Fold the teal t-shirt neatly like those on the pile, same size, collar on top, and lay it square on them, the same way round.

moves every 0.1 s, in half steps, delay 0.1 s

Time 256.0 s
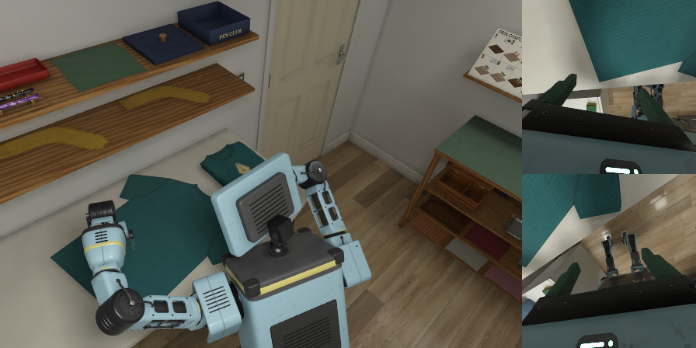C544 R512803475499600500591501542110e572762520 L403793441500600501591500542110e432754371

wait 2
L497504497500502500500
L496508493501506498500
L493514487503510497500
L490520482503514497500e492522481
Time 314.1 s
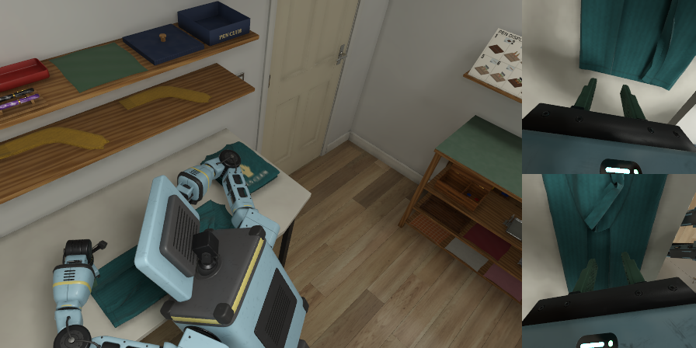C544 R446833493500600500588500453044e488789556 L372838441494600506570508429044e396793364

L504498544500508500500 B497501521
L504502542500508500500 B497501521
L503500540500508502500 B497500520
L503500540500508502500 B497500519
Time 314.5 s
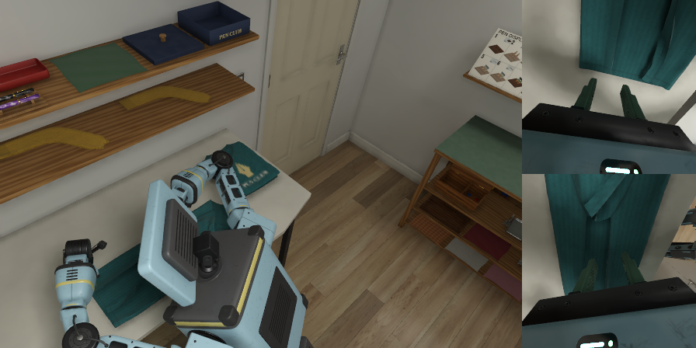C544 R442833488500600500591500459044e480788553 L372838441494600506570508429044e401793366

L503498538500508500500 B498501517
L503500532502506500500 B498501516
L502500528502506500500 B498500514
L502500526 B498500513
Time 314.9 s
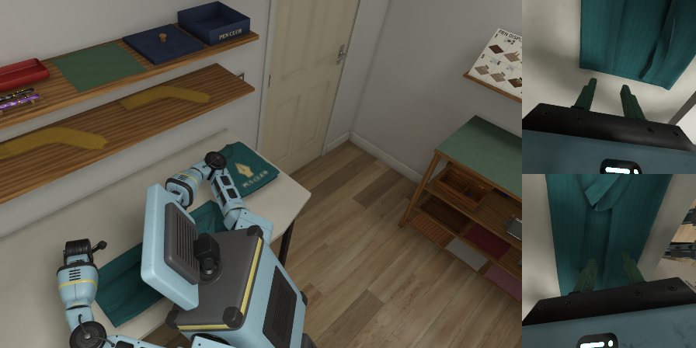C544 R439833484500600500593500464044e475788551 L372838441495600507570509429044e405794367

L502500526500504500500 B499500511
L501500520500504500500 B499500510
L499500515 B499500508
L500500510500502502500 B499501506
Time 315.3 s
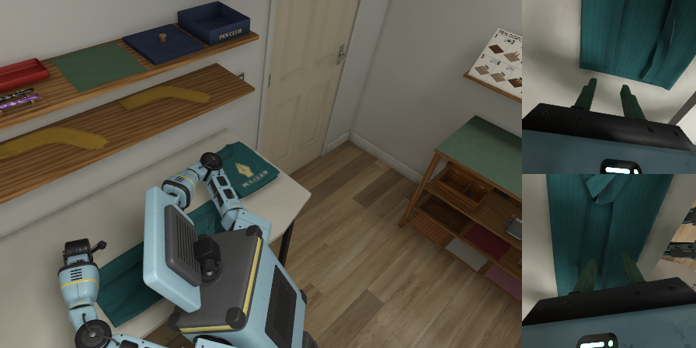C544 R437833481500600500594500466044e471788549 L372838441495600507570508429044e408794368

L502500508 B499501504
L501500504
hold
hold
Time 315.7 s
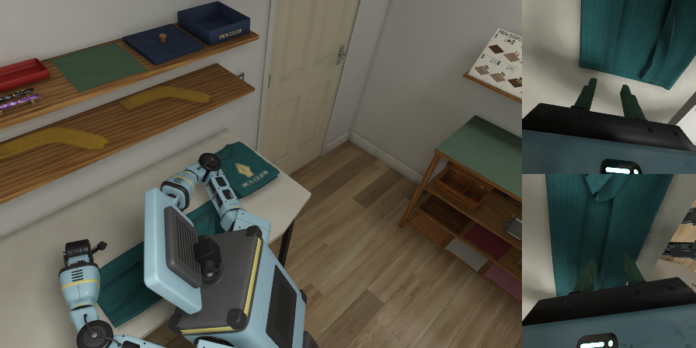C544 R437833480500600500594500467044e470788549 L372838441494600507570509429044e409794368

hold
hold
R474500502500492500500 L508500492500486498500
R447500502500482500500 L517500486499474496500
R439502502500478500500 L519502483499470496500
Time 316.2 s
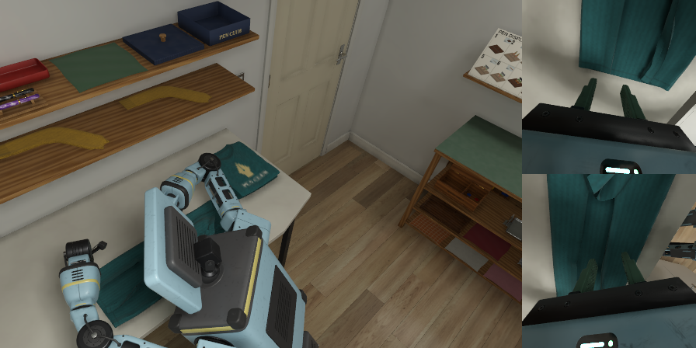C544 R434833481500600500596500471044e467789548 L374838440494600506575508434044e408794366

R440502500500480500500 L521502483499468496500
R442502499500480500500 L521500483497468497500
R442502497500480502497e471500480 L521500483497470497500
R441502495500480502500e470498478 L521502485499470496500
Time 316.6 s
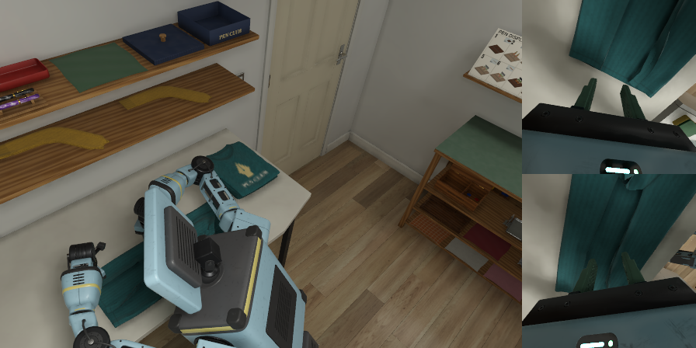C544 R420834481501600500599499487044e461790544 L378838436495600504588506454044e408794362

R443502493500478502500e470498476 L521502485499468496500
R445504492500478500500e470502476 L521502485499468496500
R444504490500480500500e469500474 L519502485499470496497
R446504488500480502500 L519502483497470497500
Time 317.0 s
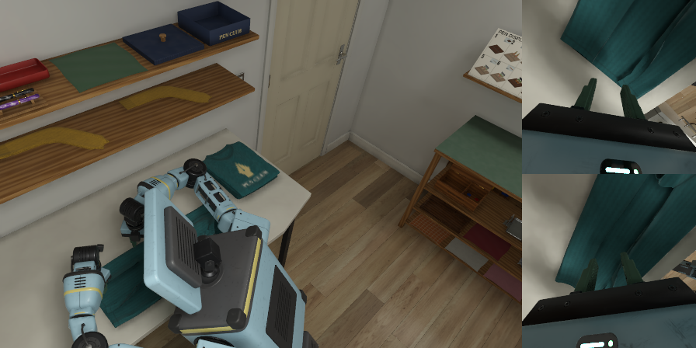C544 R408834480501600500600499503041e454790538 L382839433497600502597503476044e407794358

R447506484500480502500 L521504485497470497500e500496484
R448506481500480500500 L519502485499468496500e500492484
R450504481500480500500 L519502485499468496500
R452506478500478502500 L519504485500470498500
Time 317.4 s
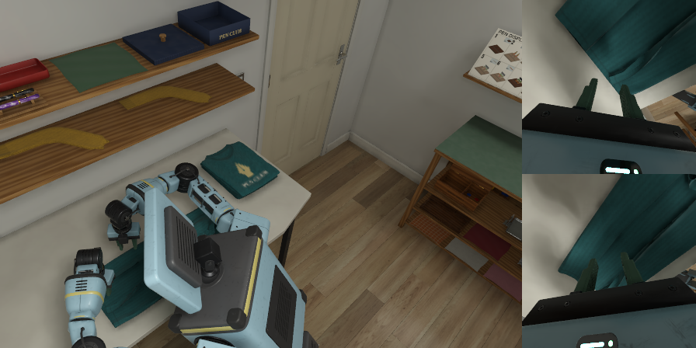C544 R396835476501600500598499518041e447790531 L387839429499600500600501500041e407793355

R451508476499476502497 L520506487500470498500
R451510474498476500500 L518506488500468498500
R451514474500476500500 L518508488500468500497
R452516472500476502500 L517510486500470500500
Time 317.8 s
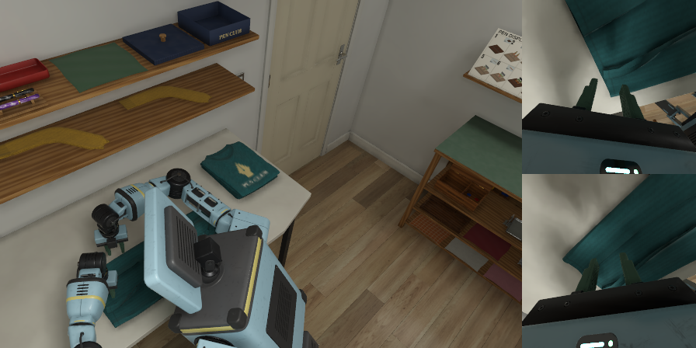C544 R386837471501600500594500535038e440792522 L391841426500600500597500523041e407794351

R452518472500478502500 L519512485500470500500
R452520470500478500500 L520514487500470500500e500502484
R454522470500476500500 L518516488500468498500e501500485
R455524467500476502500 L516516488500468498500e501502485
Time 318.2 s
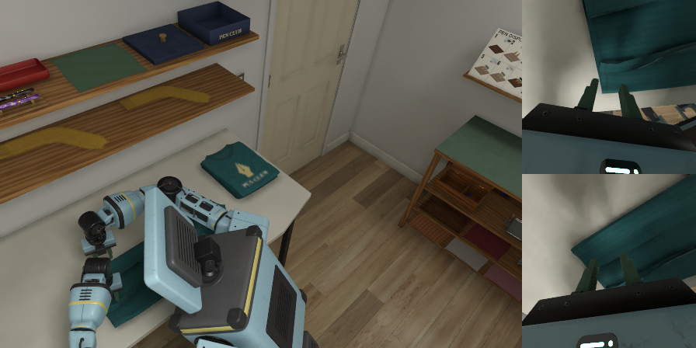C544 R375842465501600500586499551038e433794511 L395844423500600500589500545038e407794347

R455524465500476502497 L518516488500470500497e501502485
R456526463500476500500 L518518488500470500497
R459522464498478500500 L516516488500470500497
R475514479 L511512493500482500500
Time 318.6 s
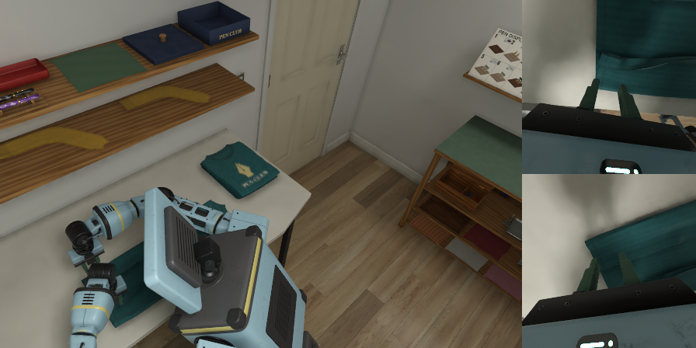C544 R365847457501600500575499566035e428797498 L398847421500600500576500565035e407795344

R492504494500496502500
hold
hold
hold
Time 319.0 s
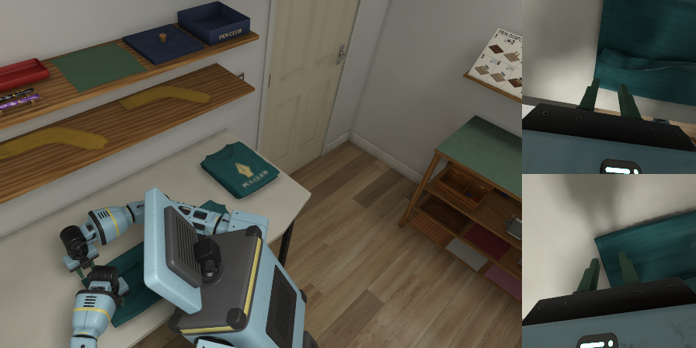C544 R363848456500600500572500569035e428798497 L399848420500600500573500569035e407796344

hold
hold
R502520500 L498518499
R503540497 L497534497
R503550495 L497542497
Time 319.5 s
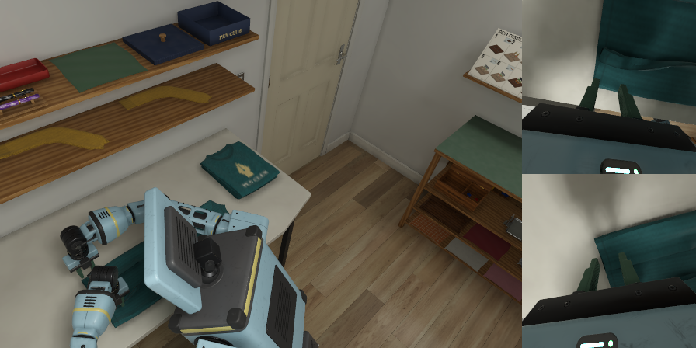C544 R364851456500600500572500569035e428800497 L399851420500600500573500569035e407798343

R503546495 L496540499502500500500
R503544497 L498542499
R503542497 L498538499
R501526498 L500524498
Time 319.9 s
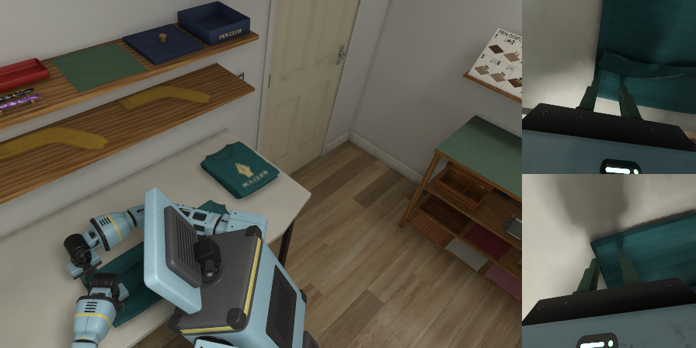C544 R364861455500600500572500569035e428805498 L398860420500600500573500569035e407803343

R502510500
L500500500
hold
hold
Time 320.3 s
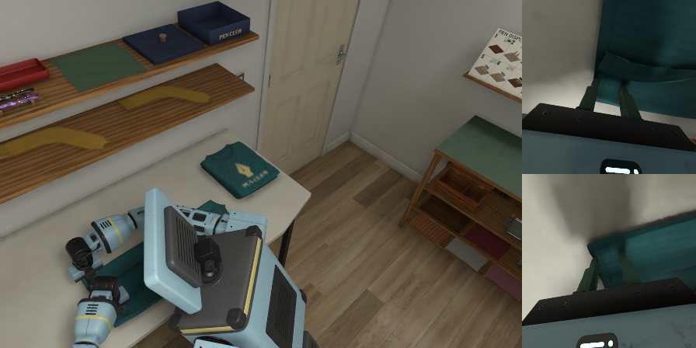C544 R365863455500600500572500569035e428805498 L398862420500600501573500569035e407804343

hold
R500504500 L500504500
R500506500 L500506500
R500506500 L500506500
R500506500 L500506500
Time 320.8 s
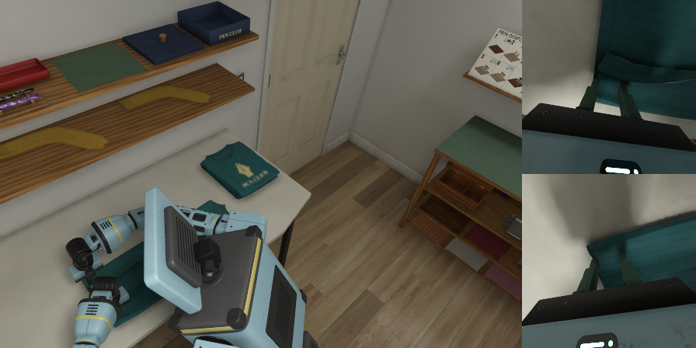C544 R365864455500600500572500569035e428806498 L398863420500600501573500569035e407804343

R500508500 L500508500
R500508500 L500508500
L500508500
hold
R500508500 L500506500
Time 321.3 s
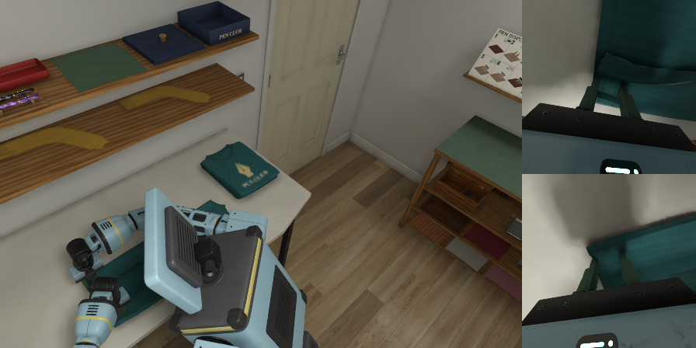C544 R365865454500600500572500569035e428806498 L398863420500600501573500569035e407805343

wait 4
R500506500500500500496 L500506500500500498497
R500508502 L502506501
R501508504500500498497 L503506503500500500496
R503506503 L503506503
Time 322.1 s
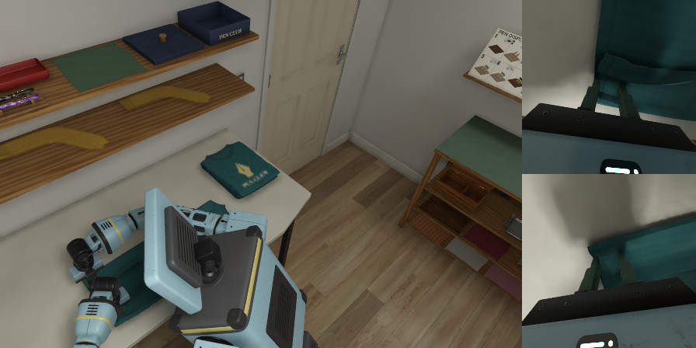C544 R365865455500600500572501569029e428806498 L398863420500600500573500569029e407805343

R503508503500500500496 L502506501500500498496
R503508505 L505506503
R503508505501500498497 L505506503500500500497
R503508503501500498500
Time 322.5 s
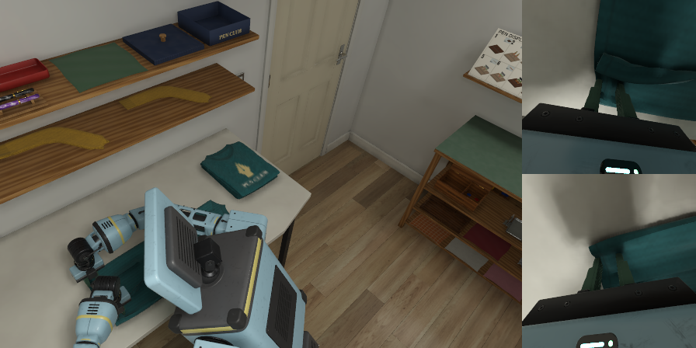C544 R365865455500600500572501569023e428806499 L399863420500600500573500569023e407805344

R503508503502500500496 L502506501500500498496
R503506505 L503508503
R503508505500500498496 L503506503500500500496
R503508503 L505506503
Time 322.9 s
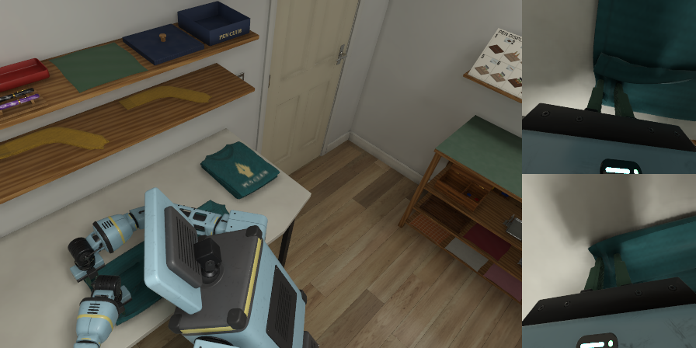C544 R366865456500600500572500569016e428806500 L399863421500600500573500569016e407805344

R503506503500500500497 L505506503500500498497
R505508505 L503506503500500498500
R505508505500500500493 L503508503500500500493
R505508505501500498493 L505506505500500500493
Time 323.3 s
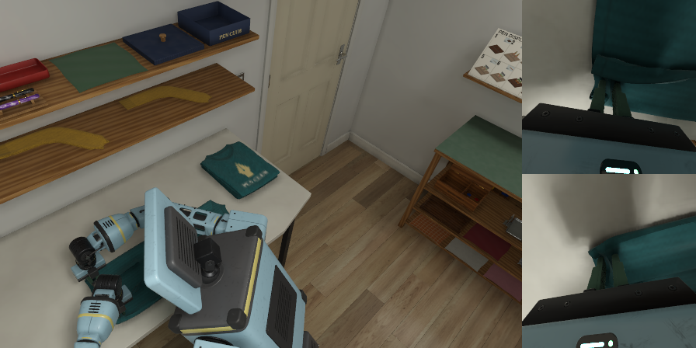C544 R367865456499600500572501569004e429806502 L400863421500600500572500569005e407805345

R503508503 L505506503
hold
L502508501
hold
L502506501
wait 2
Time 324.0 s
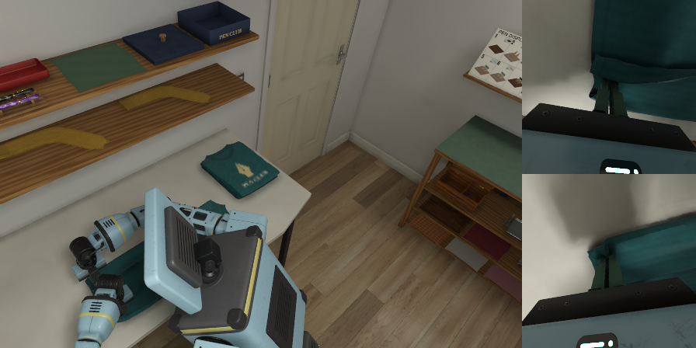C544 R367865457500600500572500569004e429806502 L400863422500600500572500569005e407805345

hold
R498508499500500500507 L497506497500500498506
R492508494500500500518 L492506492500500498517
R492506492500500498500 L491506490
R492506492500500498511 L491506490500500500511
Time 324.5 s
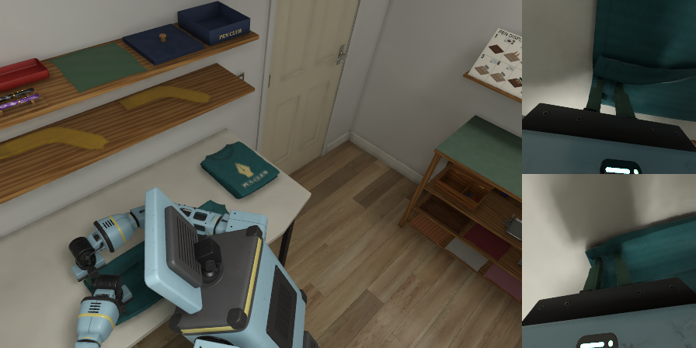C544 R366865456500600500572500569021e428806500 L399863421500600500572500569021e407805344

R492506492 L492504492
R494506493500500500504 L492504494500500498503
R495502495 L493500496
R495498497 L495496497
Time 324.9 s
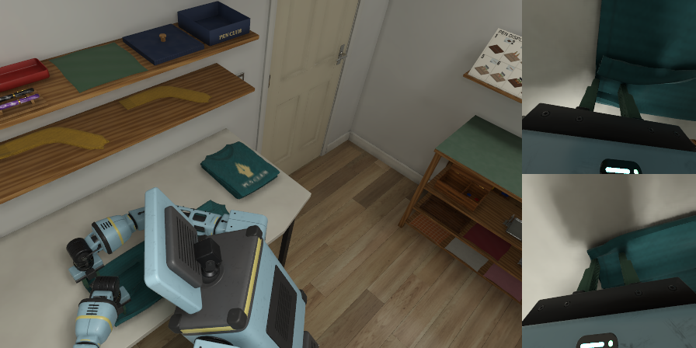C544 R365865455500600500572500569035e428806498 L398863420501600500572499569035e407805343

R497496497 L497494497
R498494499502500500504 L497494497502500500505
R497494497503500497500 L497496497503500497500
R497498495503500495500 L495498495503500497500
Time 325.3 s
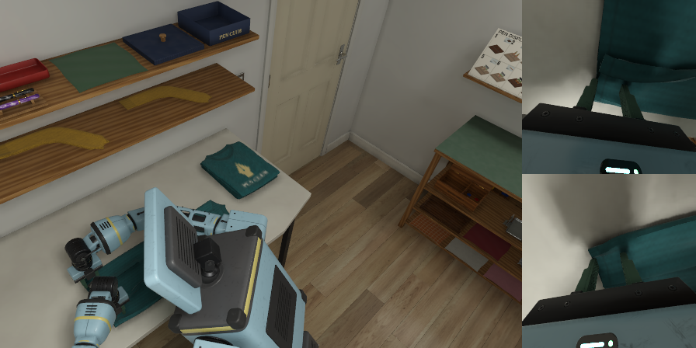C544 R364864454501600501572498569040e427806496 L398862419502600501572498569040e407805342

R494502493505500495500 L492500494505500495500
R492502494505500495504 L492502492505500495504
R494502493505500495500 L492502494505500495500
R497502497505500495500 L495504497505500495500
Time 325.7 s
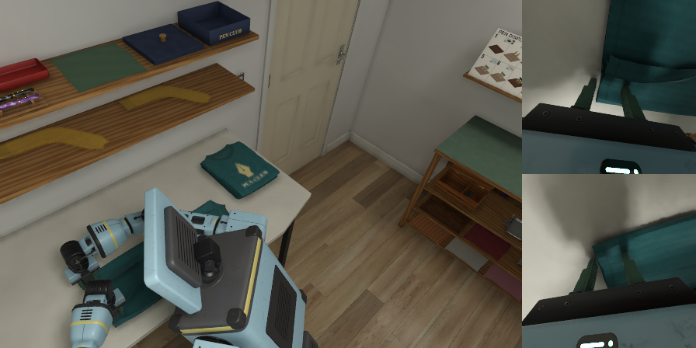C544 R363864453505600504572493569044e426806489 L396862417506600505572493569044e407806339

R498506499 L500508498
R498510500 L500510498
R500508500 L500506500
hold
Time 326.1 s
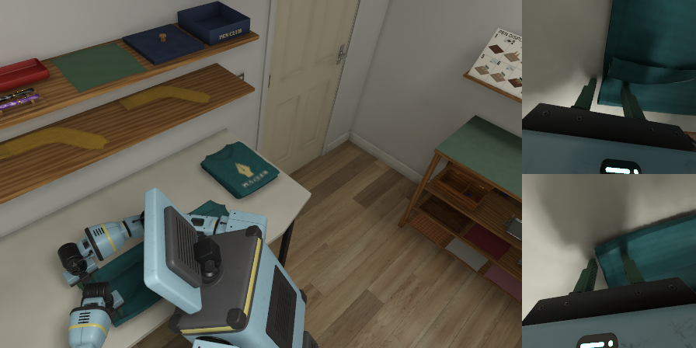C544 R363865453507600506572491569044e426806487 L396864417507600506572491569044e408807338

hold
hold
R500502500 L500502500
R500504500 L500504500
R500506500 L500506500
L500508500
R500506500
R500508500
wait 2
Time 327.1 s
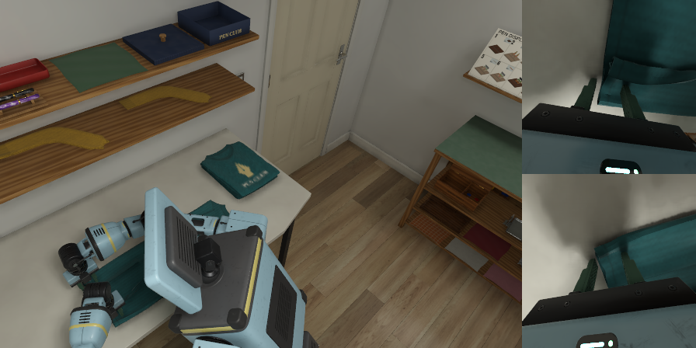C544 R363865453506600506572492569044e426806487 L396864417506600506572491569044e408808338

hold
hold
L500506500
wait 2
R500508502500500500497 L500506502500500498497
R502506501 L502506501
R503506503500500498496 L503506503502500500496
R503506503501500498500 L505506503
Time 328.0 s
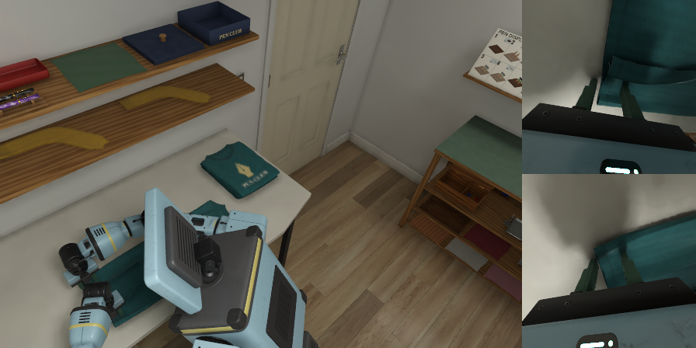C544 R363865453506600506572491569037e426806488 L396864417506600506572491569037e407808338

R503506503501502498496 L505506503501500498495
R503508505 L505506505
R503508505501500498496 L503506505501500498497
L505506505503500497500
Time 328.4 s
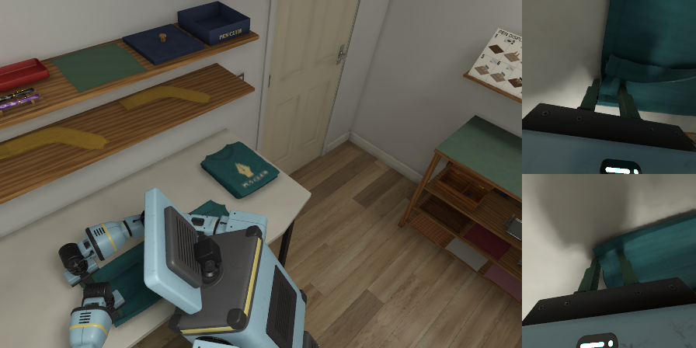C544 R364865453508599507572490568029e426806488 L397864418507599507572490569030e407808339

R503506503501500498497 L505506503503500495496
R503506505503500497500 L505506505
R503508505503500497496 L505508505501500498496
R504508507503500495500 L506506507503502495500
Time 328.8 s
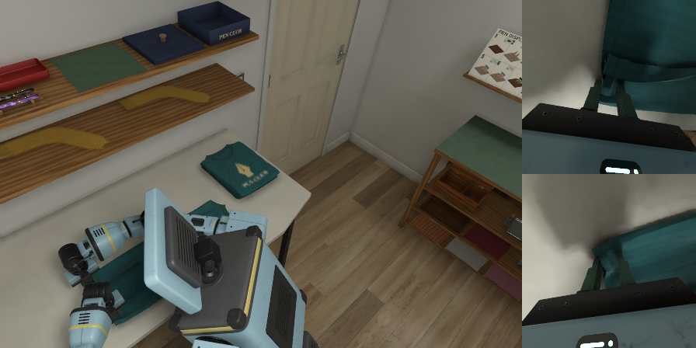C544 R364865454509599509572488568023e426806487 L397864419509599508572488569023e408809338

R503506505503500495496 L505506505505502495496
R505508505505500495500 L505506505505500495500
R503508505505500495495 L505506505505500495496
R506506507506500492500 L505508505504500493500
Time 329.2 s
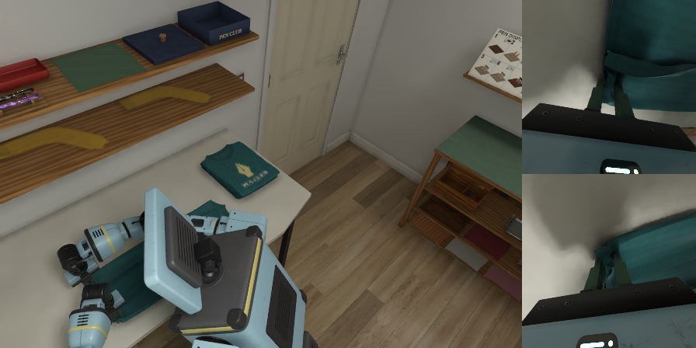C544 R365865454512599511572484568016e425806485 L398864419512599512571483568016e408810338

L505508505505500495500
hold
L505508503
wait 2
R501508504501500498497 L505508503501500498497
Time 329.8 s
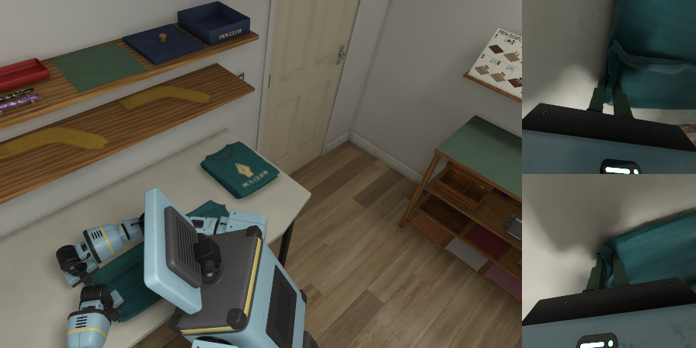C544 R365865455514598513571481568015e425806483 L398864419513598513571481568016e408810337

R501506504503500495500 L505508505503500495496
R503506505506500492492 L505506505506500490490
R504508507510500489493 L505506505509500488494
R503508505515500486500 L505506503513500485500
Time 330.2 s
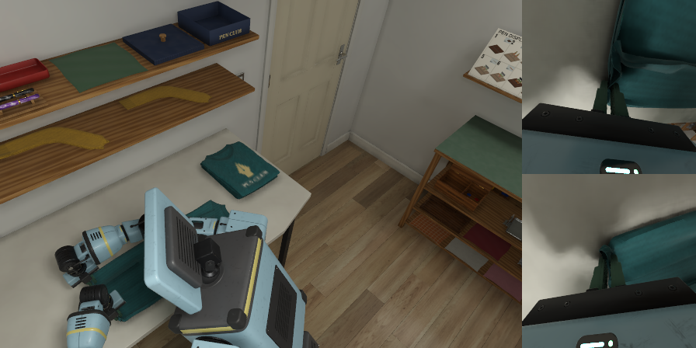C544 R365865455517597516570477567005e425807478 L398864420517597516570476567006e408812336

R503506505513500487500 L505506503511500487500
hold
hold
R503508503502500500490
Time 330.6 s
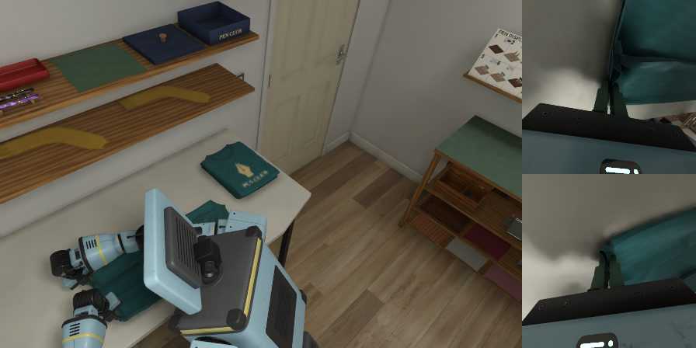C544 R365865455523595522569468565005e425808468 L398863420523595522568468566006e409814334

R503506503
L505506503
hold
hold
R506496507498500500500 L507496504500502500500
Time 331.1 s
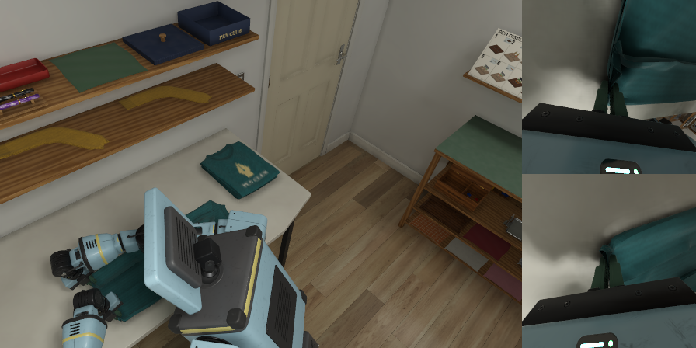C544 R365865455523595522569468565004e425808468 L398863420523595522568468566006e409814334

R509484510496500501500 L510484508499502502500
R509476510495502503500 L511476510497500503500
R508474506 L508474508497500503500
R508474506497500503500 L508474506497502503500
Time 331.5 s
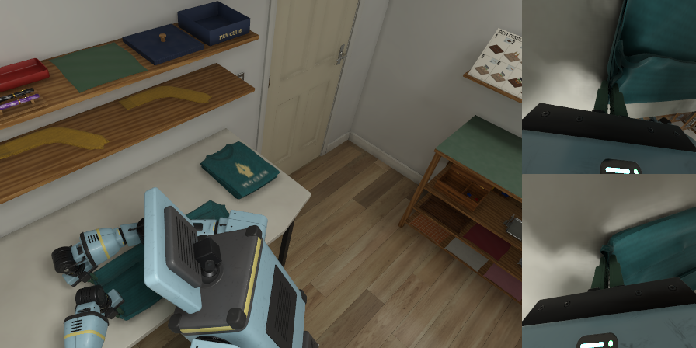C544 R367861457521596520570471566004e425804479 L400860422522596520569470566005e408811336

R508474506497500503500 L508474506497502503500
R506474509495500503500 L508474506495500503500
R508476508 L506476507497500503500
R505486505498500500500 L505486503499500502500
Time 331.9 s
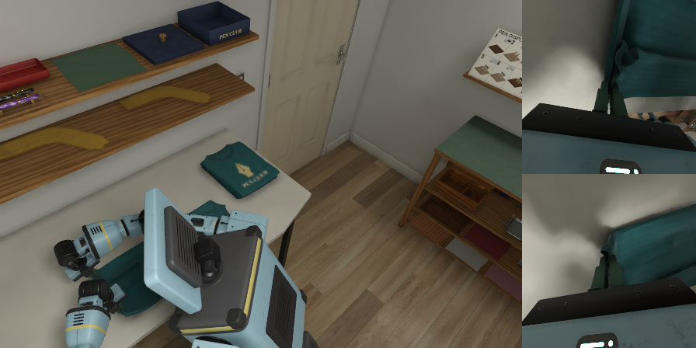C544 R369856458519597517570475567004e426801486 L402854423519597517570474566005e407807338

L502496500
R500500498
hold
hold
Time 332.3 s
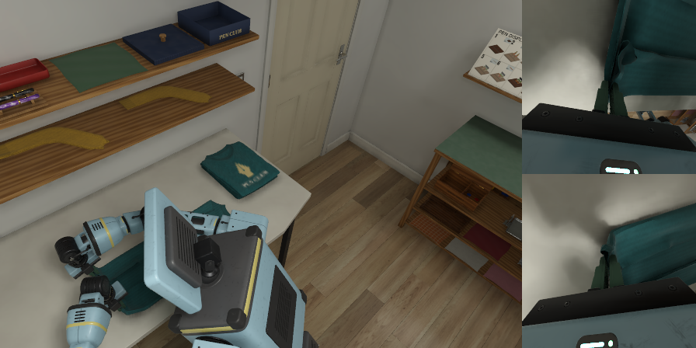C544 R369855458519597516570475567004e426801487 L402853423518597517570475566005e407807339

R506480507495500505500 L506482507495500503500
R513460513492500510500 L511462514492500508500
R517452521491500512500 L515452519490500511500e497456531
R519456518490500511500 L516456517490500511500e499454531
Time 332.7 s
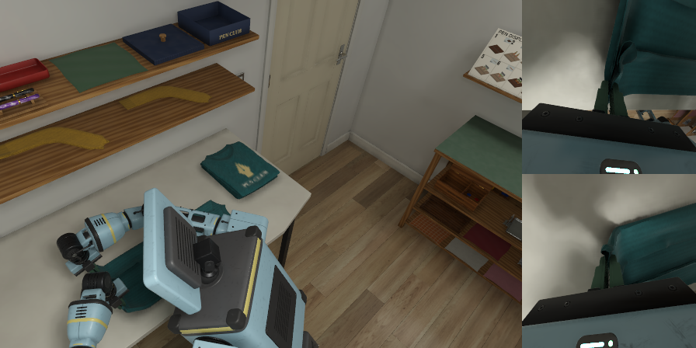C544 R371849460514598513571481568004e428797497 L404848425514598513571481567005e407801343

R518456516490500509500 L516458517490500511500
R518458516490500509500 L516458517490500509500
R519458518492500510500 L519458518492500508500
R519458518492500510500 L519458520492500510500
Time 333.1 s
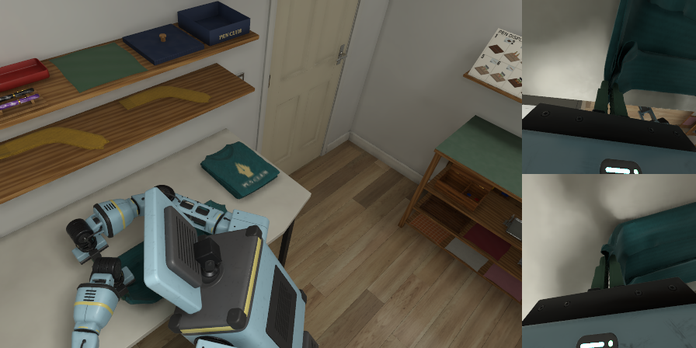C544 R375840464506600506572491569004e432793509 L407838429507600506572491569005e407793350

R521460520492500510500 L519460520490500511500
R521460522490500509500 L520460522492500508500
R521462522490500509500 L521460522492500508500
R521462522492500508500 L523462521492500508500
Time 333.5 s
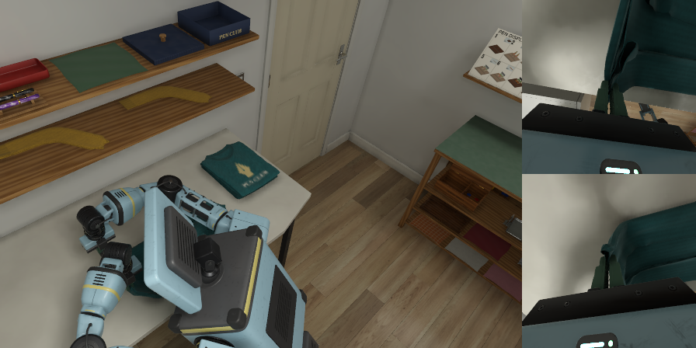C544 R379831469499600499572501569004e438790519 L412829433500600499573500569005e409785358

R524462523492500508500 L524462523492500510500
R524462523492500508500 L524462523492500510500e518460541
R524464525492500508500 L524464523492500508500e522456540
R524466523494500508500 L523468521492500508500e523458538
